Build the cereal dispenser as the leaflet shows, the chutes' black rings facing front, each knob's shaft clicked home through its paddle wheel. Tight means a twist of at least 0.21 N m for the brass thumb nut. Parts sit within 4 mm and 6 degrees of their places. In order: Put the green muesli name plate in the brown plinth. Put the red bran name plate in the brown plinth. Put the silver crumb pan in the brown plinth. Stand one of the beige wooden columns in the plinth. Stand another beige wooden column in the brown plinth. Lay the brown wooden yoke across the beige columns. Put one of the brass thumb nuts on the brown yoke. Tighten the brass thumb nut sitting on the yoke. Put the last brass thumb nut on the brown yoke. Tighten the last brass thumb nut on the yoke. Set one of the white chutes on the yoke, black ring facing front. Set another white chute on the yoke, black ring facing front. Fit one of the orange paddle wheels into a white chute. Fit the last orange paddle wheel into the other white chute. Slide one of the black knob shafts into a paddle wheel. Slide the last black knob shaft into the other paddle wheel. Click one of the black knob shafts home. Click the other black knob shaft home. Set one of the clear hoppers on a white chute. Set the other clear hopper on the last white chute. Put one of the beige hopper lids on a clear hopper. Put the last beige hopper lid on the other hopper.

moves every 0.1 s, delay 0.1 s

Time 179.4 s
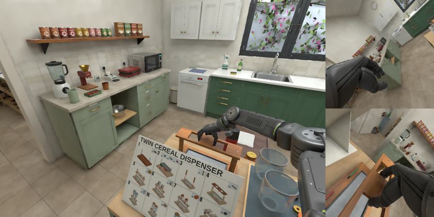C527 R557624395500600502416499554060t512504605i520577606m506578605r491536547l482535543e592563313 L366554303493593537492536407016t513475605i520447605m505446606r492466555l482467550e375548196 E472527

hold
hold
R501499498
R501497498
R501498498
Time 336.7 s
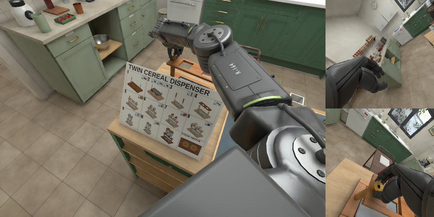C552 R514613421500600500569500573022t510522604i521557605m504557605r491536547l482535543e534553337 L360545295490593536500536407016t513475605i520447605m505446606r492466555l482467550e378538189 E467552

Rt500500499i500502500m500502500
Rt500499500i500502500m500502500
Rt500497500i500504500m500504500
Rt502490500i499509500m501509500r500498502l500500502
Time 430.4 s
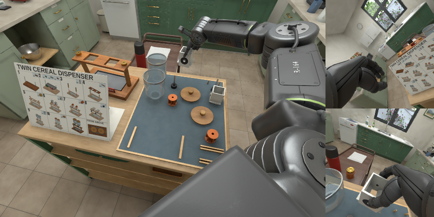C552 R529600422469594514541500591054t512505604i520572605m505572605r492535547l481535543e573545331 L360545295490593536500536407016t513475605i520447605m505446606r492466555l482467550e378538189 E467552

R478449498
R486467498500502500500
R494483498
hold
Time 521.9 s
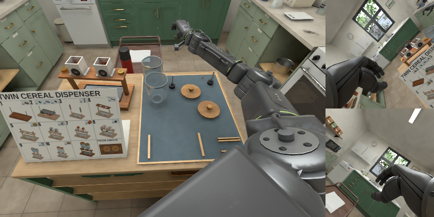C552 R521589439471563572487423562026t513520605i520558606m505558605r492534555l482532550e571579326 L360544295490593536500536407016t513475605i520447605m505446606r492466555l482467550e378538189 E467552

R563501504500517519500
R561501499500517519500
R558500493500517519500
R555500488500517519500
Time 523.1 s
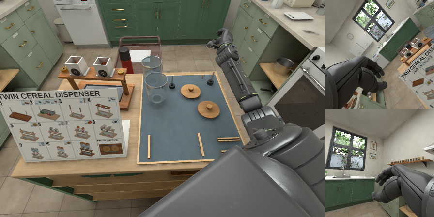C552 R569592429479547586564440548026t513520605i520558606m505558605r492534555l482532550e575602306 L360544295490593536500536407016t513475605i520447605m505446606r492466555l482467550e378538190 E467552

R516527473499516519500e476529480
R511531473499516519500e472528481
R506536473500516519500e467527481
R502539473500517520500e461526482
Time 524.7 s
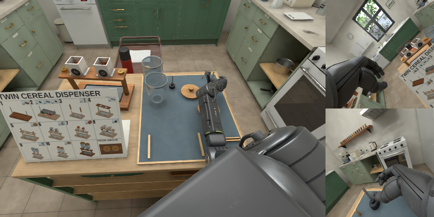C552 R573633403502540592600499498026t513520605i520558606m505558605r492534555l482532550e548622288 L360544296490593536500536407016t513475605i520447605m505446606r492466555l482467550e378538190 E467552

hold
hold
hold
R500500501
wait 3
R501499499
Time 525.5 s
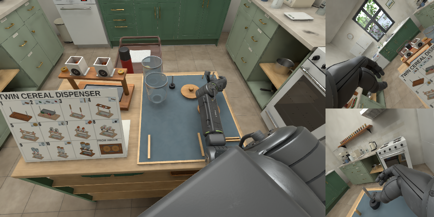C552 R573633403502540592600499498026t513520605i520558606m505558605r492534555l482532550e548622289 L360544296490593536500536407016t513475605i520447605m505446606r492466555l482467550e378538190 E467552

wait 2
R500505511499500501500
R500509522
R500512529
R500512528
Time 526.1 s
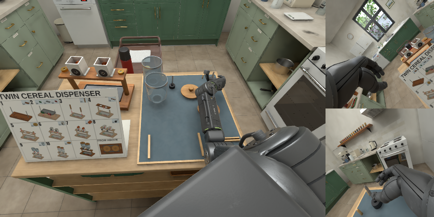C552 R573635409502541591600500498026t513520605i520558606m505558605r492534555l482532550e547620294 L360544296490593536500536407016t513475605i520447605m505446606r492466555l482467550e378538190 E467552

R501510523
R501508517
R501504510
hold
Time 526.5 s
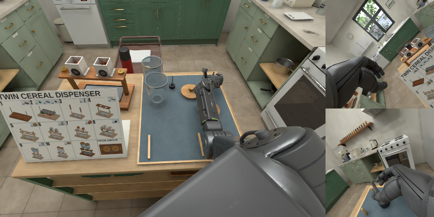C552 R573638415502541591600500498026t513520605i520558606m505558605r492534555l482532550e546616301 L360544295490593536500536407016t513475605i520447605m505446606r492466555l482467550e378538190 E467552

hold
R501500500
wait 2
Rt500505500i500495500m500497500
Rt500507500i500493500m500495500
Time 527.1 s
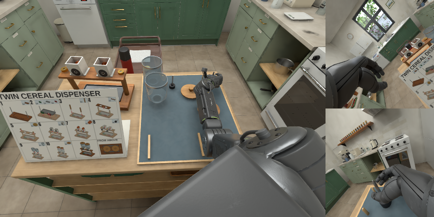C552 R573639416502541591600500498025t513520605i520558606m505558605r492534555l482532550e546616301 L360544295490593536500536407016t513475605i520447605m505446606r492466555l482467550e378538190 E467552

Rt500507500i500493500m500495500
Rt500506500i500493500m500495500
Rt500505500i500493500m500495500
Rt500505500i500492499m500495500
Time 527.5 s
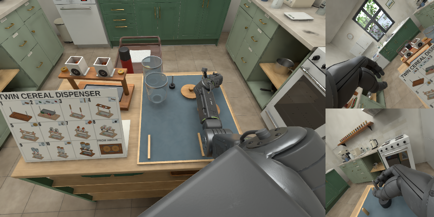C552 R573639416502541591600500498010t513528605i520549606m505552605r492534555l482532550e546616301 L360544295490593536500536407016t513475605i520447605m505446606r492466555l482467550e378538190 E467552

Rt500506500i500493499m500495500
Rt500501499i499498499m500495500
Rm500494500
Rt500509498i498495499m500498499
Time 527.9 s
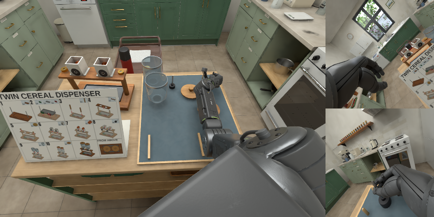C552 R573639416502541591600500498004t513529605i521545606m505547606r492534555l482532550e546616302 L360544295490593536500536407016t513475605i520447605m505446606r492466555l482467550e378538190 E467552

Rt501516496i498492498m499497497r500500498l501501499
Rt502522492i498489496m499494495l501500498
Ri497488495m499492495r500500497l501500498
Ri497489496m500494497l501500498
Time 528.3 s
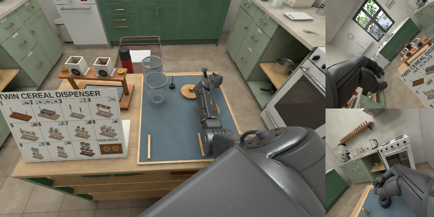C552 R573639416502541591600500498002t513530605i521544606m505545604r492534554l482533549e546616302 L360544295490593536500536407016t513475605i520447605m505446606r492466555l482467550e378538190 E467552

Ri497491496r500500498l501500498
Rm500496498r500500498l500500498
hold
Ri497489496m499494498r500500498l500500498
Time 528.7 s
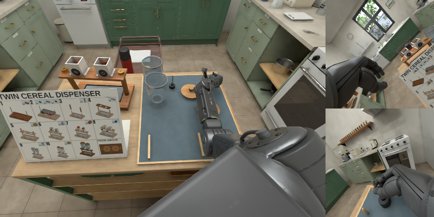C552 R573639416502541591600500498002t513531605i520545606m505546604r492533551l483533546e546616301 L360544295490593536500536407016t513475605i520447605m505446606r492466555l482467550e378538190 E467552

hold
R500497499r500500498l500501498 L504500501500500499500t500502500i500497500m500498500
R499486498 L516504509501499495500t500508500i500492500m500492500
R496474496501498500500 L529509519502497489500t500513500i500487500m500487500
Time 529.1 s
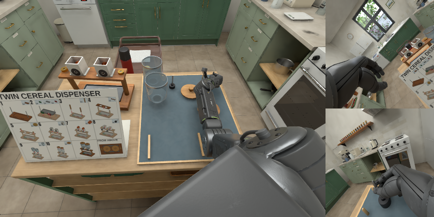C552 R573638416502541591600500498002t513531605i520545606m504546605r492533549l482533544e546616301 L361544296491593536500536407019t513476605i520445605m505445606r492466555l482467550e378538190 E467552

R485466486504493500500t502519493r500501499l500501499 L540513527503496485500t500515500i500485500m500485500
R472465474508487500500e505519463 L544515530504495482500
R461466464511482500500e509522452 L545515529504495481500
R455467458512479500500e519519449 L544515527504495480500
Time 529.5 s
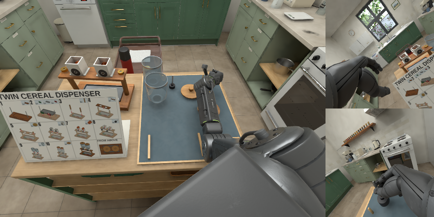C552 R567628411494537593600500506001t512531605i520545606m504546605r492534548l482534543e547621292 L373548304504592539511538408050t513492605i520429605m505429606r492466555l482467550e377538194 E467552

R452468456513478501500m500493496r499501499l500501500e527514451 L542515526504495480500
R450469456512477501500e529509454 L540514526505495480500
R450470456512477501500e527506458 L538514526505495480500
R451470456511476501500 L537513525504495480500
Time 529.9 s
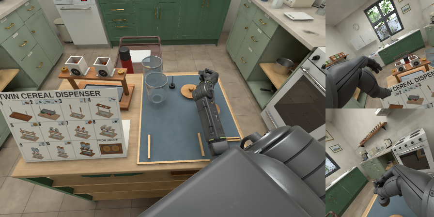C552 R551618398472525593596498529001t512531605i520545606m504546605r491535547l482535543e555625277 L386553313521588543524538411052t513493605i520429605m505428606r492466555l482467550e376538201 E467552

R452469455510476501500 L536513524504495480500e499501520
R452468455509475501500e523498469 L536513523504495480500e500501521
R453466455508475501500e527495475 L535512522504495480500
R453466457506475501500e531491484 L534513521504495480500
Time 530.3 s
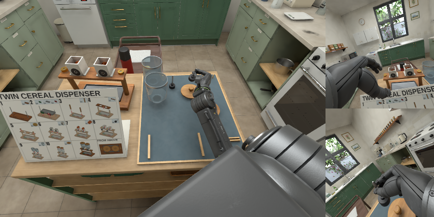C552 R535608384449515585585495552001t512531605i520545606m504546605r491535547l482535543e562624266 L398557321537579548537535414052t513493605i520429605m505428606r492466555l482467550e376538207 E467552

R452465460505474501500e536487496 L532512520504495480500
R450465465503474500500e538484509 L531511520505495480500
R448464471501473500500e538481525 L530511519505495480500
R446464477499473499500e535478539 L529511518505495479500
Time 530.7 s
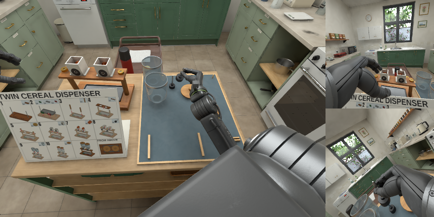C552 R518596372428511569569492572001t512531605i520545606m504546605r491535547l482535543e573620267 L409561329551567554549529418052t513493605i520429605m505428606r492466555l482467550e376542214 E467552

R445464483497473499500e530474553 L528511517504495479500
R444465489495474498500e523470564 L526510517504494480500
R444465493494474498500e515466571 L525510516504494480500
R443465495493475497500e505462574 L524510515504495480500
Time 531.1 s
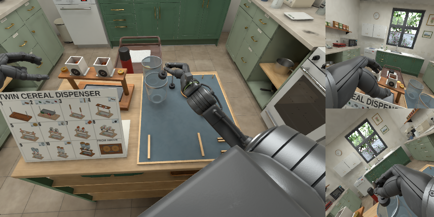C552 R500585366412514546545494589001t512531605i520545606m504546605r491535547l482535543e580612285 L418564334561553560559520422052t513493605i520429605m505428606r492466555l482467550e377552221 E467552

R443465496491475496500 L523509514504495480500
R442465496490476495500 L523509513504495480500
R442465497490477495500 L522509513505495479500
R442465496489477494500 L522509513505494479500
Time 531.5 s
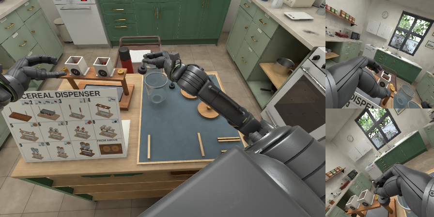C552 R481575364404520519520502598001t512531605i520545606m504546605r491535547l482535543e577601307 L425566339567536565567509426052t513493605i520429605m505428606r492466555l482467550e380564227 E467552

R441466496489477494500 L521509513505494480500
R440466496488477494500 L521509512504494480500
R440466496489477494500 L521509512504495480500e522540517
R442467495489479494500 L520508511504495481500e523537516
